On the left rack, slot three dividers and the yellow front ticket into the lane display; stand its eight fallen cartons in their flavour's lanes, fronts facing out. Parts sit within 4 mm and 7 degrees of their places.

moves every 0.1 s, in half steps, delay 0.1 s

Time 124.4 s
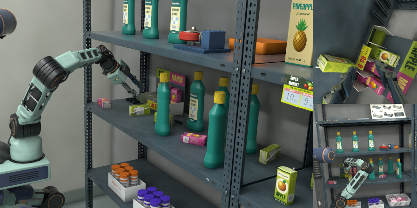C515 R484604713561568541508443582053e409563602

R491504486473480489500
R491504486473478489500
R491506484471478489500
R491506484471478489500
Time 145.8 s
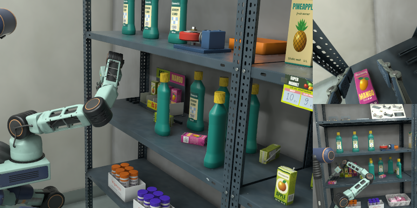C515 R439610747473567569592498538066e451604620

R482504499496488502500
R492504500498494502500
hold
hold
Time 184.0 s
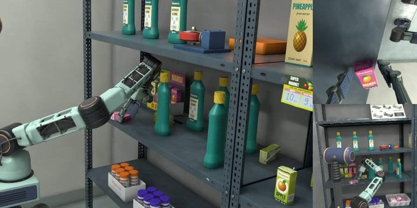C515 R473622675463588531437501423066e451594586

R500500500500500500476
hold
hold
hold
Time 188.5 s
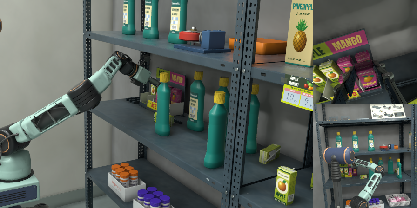C515 R514595705574548548554502416045e444580587

hold
R500498498500500498500
hold
hold
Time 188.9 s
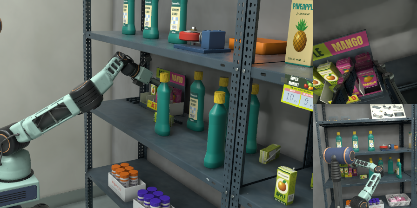C515 R514595706574548548554500416045e444580588

R502502496504500504500
R504506494508500506500
R504514494506500504500
R500520498504498502500
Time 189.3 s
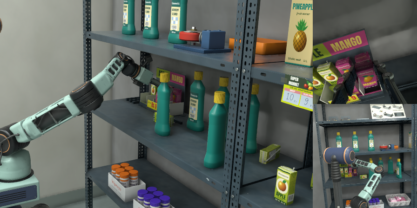C515 R515596705573548549554504416045e445582586

R500526500
R500528500
R500524500
R500520500
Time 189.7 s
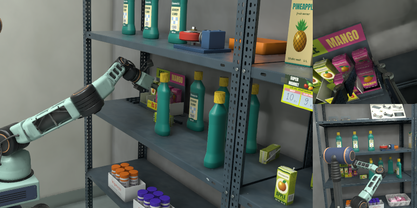C515 R515602705572548550554506416045e446584585

R500516500500500502500
R500514500e506510500
Re504508500
R500502500500500500505
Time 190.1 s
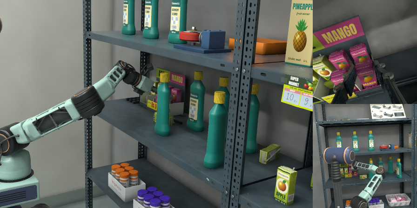C515 R515606705572549550554506416045e447585584

hold
hold
hold
hold
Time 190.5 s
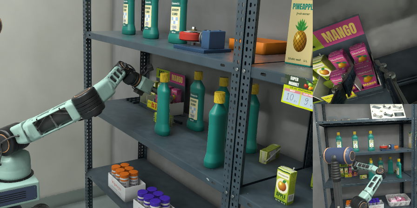C515 R515605705572549550554506416050e447585584

hold
R498486498
R496472498
R496468498
R498476498
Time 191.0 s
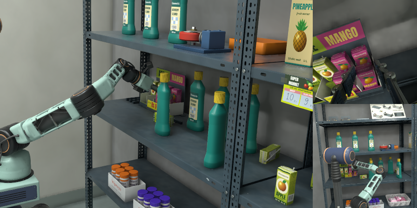C515 R515600705572549550554506416050e445583585

R498486500
R500494500
hold
hold
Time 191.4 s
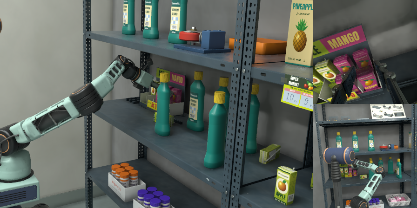C515 R514599705572549550554506416050e445582585

hold
Re486480499
Re470454501
Re460442504
Re456440508
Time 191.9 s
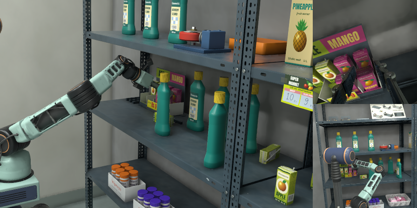C515 R515599705572549550554506416050e440575585

Re455444512
R498498500e455448516
Re455452518
Re467466514
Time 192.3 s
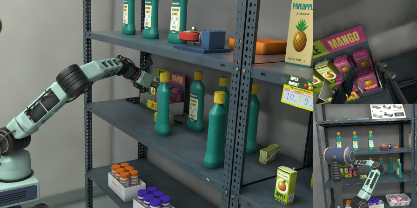C515 R514599705572549550554506416050e430563588

R500500500500500500500
hold
hold
R498496494500506500500
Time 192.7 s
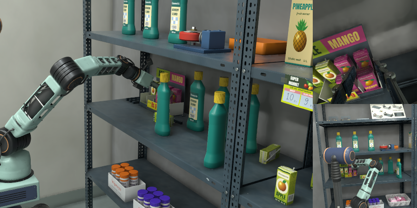C515 R514599704572548550554506416050e428561589

R497492486502514502500
R495490478504520504500
R495490470504528506500
R496494466504534506500
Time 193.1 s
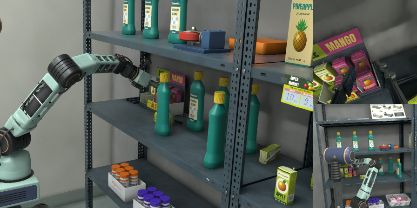C515 R514598701576549542544509411050e423557592

R496500466502536506500
R500508464502536506500e488488531
R500510464502538506500e496494532
R502514464502538506500
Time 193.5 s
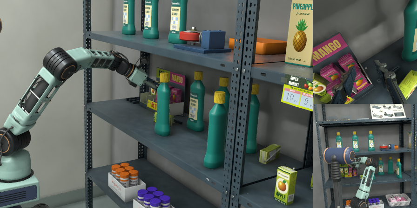C515 R513598692583552519514513402050e420554598

R502516468502538506500
R504518468502538506500
R504516468500538506503
R504516468500538506500
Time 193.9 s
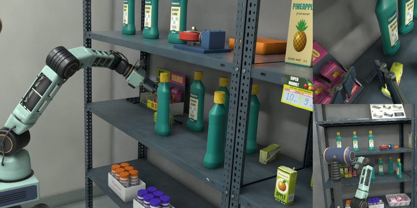C515 R514601686583556499489514402050e422555607

R503516470502538506500e524520539
R506516468502538506500e528524537
R506516466500536506500e526526539
R504514468500536506500
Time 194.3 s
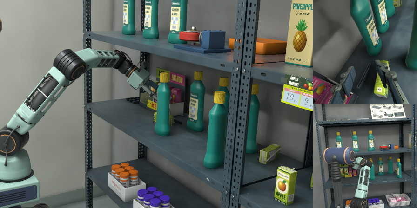C515 R515604679577560476461514409053e427559615

R501512470502536506500
R501508474502534506500
R503504476500528506500
R503502482500520504500
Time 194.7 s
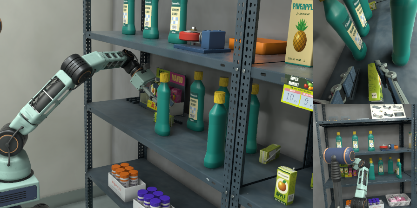C515 R515606672565563459439512422053e431565623

R501500488500512502500
R500500496500506500500
hold
R500500500
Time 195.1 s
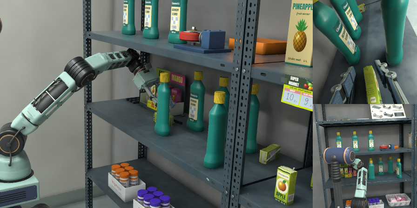C515 R516607670561565454432511427053e432566625

hold
R500502500500500502500
R502510498502500506500
R504522496504500510500
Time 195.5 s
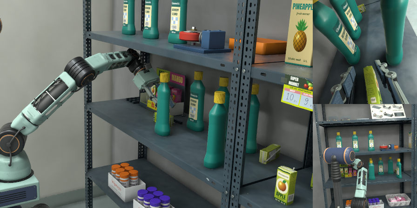C515 R516607670560565454432511427053e432566625

R508536494505502516500
R510548494507502520500e528528497
R510552492507500522500e528530495
R508548490505500520500e524526497
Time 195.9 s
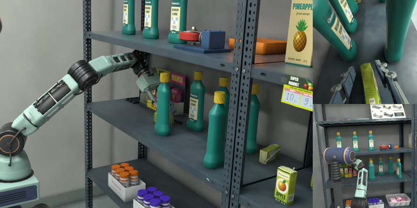C515 R518617669549575457430504428053e437571625

R504534496505500516500e516520499
R502518498504500510500
R502506498502500504500
hold
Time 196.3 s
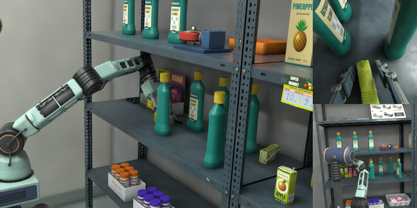C515 R519621668543580458430500428053e440575625

hold
R500500500500500500477
hold
hold
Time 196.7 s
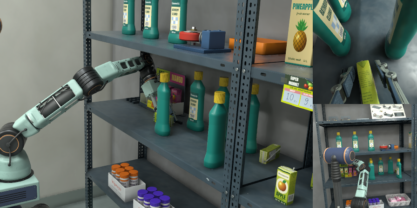C515 R519622668542581459430500428041e440575625

hold
hold
hold
R496490502
R488480503
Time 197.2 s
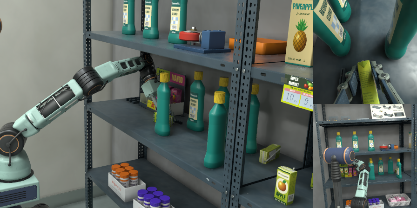C515 R518621668542581459430500428033e439574625

R470474509498500496500
R449478514496498494500
R427482518494498496500
R413486522494498496500
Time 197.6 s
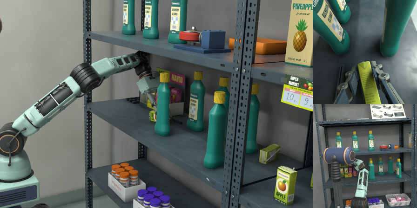C515 R510617670545578457431501428033e434568624

R405492525496496496500e454454496
R401496525
R401500525502498502500
R405504525504498504500
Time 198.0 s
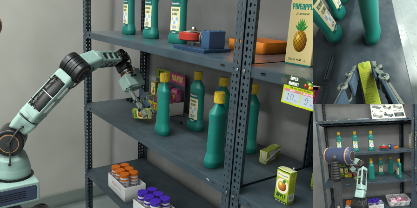C515 R489616675549576457433501426033e425559623

R417508522506500508500
R431516521506500510500e490494500
R453518516504500508500
R472516509504500506500
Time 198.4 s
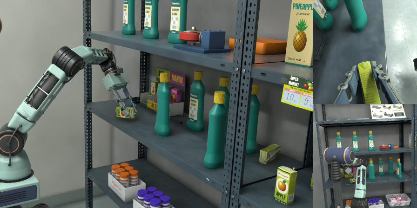C515 R473618680546579460434500425033e421556622

R488514503
R496514502
R500510502
hold
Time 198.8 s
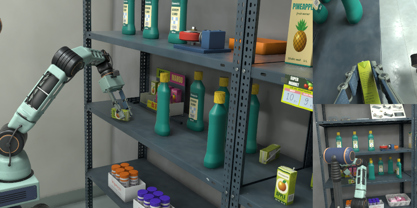C515 R470621680544581461434500425033e421556622

hold
R500500500500500500521
hold
hold
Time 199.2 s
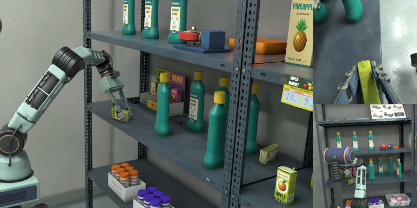C515 R470622680544581461434500425040e421556622

hold
R500498500
R498484502502498496500
R496466504504496490500
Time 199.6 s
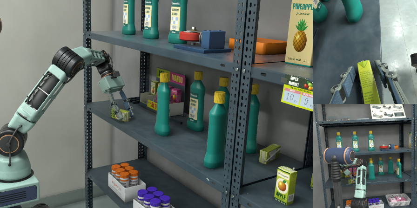C515 R470621680544581461434500425054e420556622

R490448500511494485500e459468470
R486440497517492483500e442458453
R484442493527494487500e431456441
R486456495532496496500
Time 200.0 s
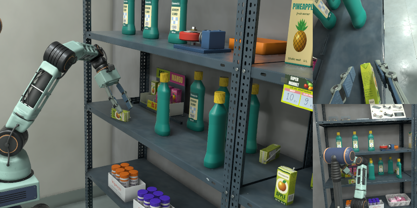C515 R468610680555579472438515423054e409547613

R494476496534500506500
R498490498533502512500
R500500496533504516500
R498502496533504518503e507504444
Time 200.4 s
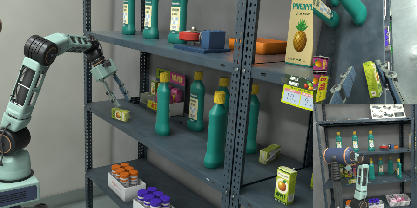C515 R466606680551586492437531429054e400543601

R502504496531504520500
R502506496531504522506
R502506498531504522500
R502506496531504522504
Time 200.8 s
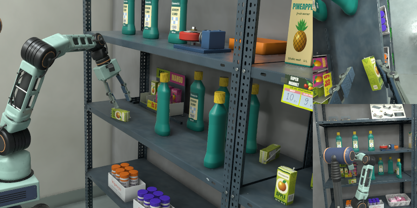C515 R466607679536592514429537441060e405547589

R500506496529504521500
R500506496529504521503e535534444
R500506498529504521500
R502506496529504523504
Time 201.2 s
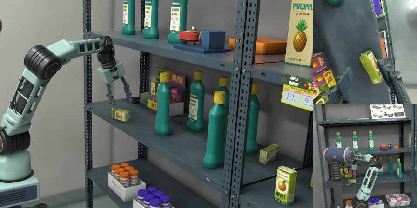C515 R466608679523592531422537450067e412554576

R500506498527504525500
R502506498527504525503
R502506498527504525500e536552454
R504506496527502525503
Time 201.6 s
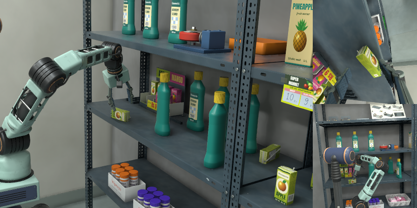C515 R467609678506585552413530461075e419564566

R504504498525502525500
R506502500523502527500
R508498502521498529500
R510496502519496531500
